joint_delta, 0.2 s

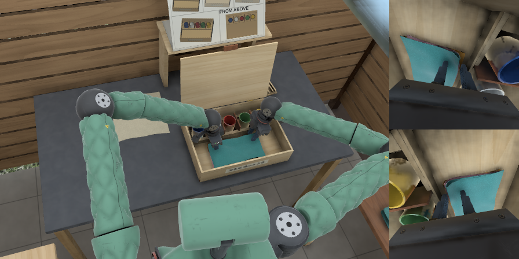R joints 90 82 -103 120 -87 71 -50, 593 -451 37, 1 21 -98, -100 5 0, 30. L joints 108 -1 -120 102 -76 45 1, 603 -269 36, -1 -21 -98, 100 -5 0, 30. Torso joints 583. Base. Camera -148 207 1450, 50 -24 -83, -34 -94 7

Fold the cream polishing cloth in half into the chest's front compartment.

R504501505502504507501500 L504503505502504504498500
